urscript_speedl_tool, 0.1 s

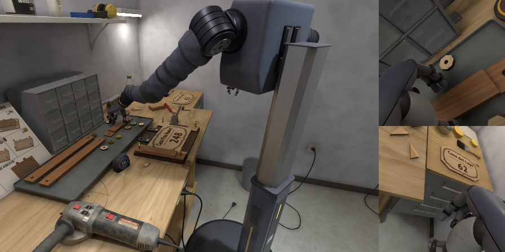R 309 423 1370, 0 100 0, -79 0 61, 18, tips 15 24 125, 15 69 126, 6 44 74, -9 40 66, -21 39 60. L -385 535 1087, 0 100 0, 97 0 -25, 52, tips 15 -13 124, 24 -80 125, 6 -80 126, -10 -40 66, -21 -39 60. Base. Camera 586, 2 45 90, 100 -4 0

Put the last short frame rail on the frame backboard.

speedl(in_tool([0.000, 0.000, 0.000, 0.00, 0.00, 0.00]), a=5) # right
rq_move(208) # right
set_thumb([0.000, 0.000, 0.000]) # right
set_index([0.000, 0.000, 0.000]) # right
set_middle([0.000, 0.000, 0.000]) # right
set_ring([0.000, 0.000, 0.000]) # right
set_little([0.000, 0.000, 0.000]) # right
speedl(in_tool([-0.005, -0.006, 0.032, 0.00, 0.00, 0.00]), a=5) # left
rq_move(116) # left
set_thumb([0.000, 0.000, 0.000]) # left
set_index([0.000, 0.000, 0.000]) # left
set_middle([0.000, 0.000, 0.000]) # left
set_ring([0.000, 0.000, 0.000]) # left
set_little([0.000, 0.000, 0.000]) # left
set_base([0.000, 0.000, 0.00])
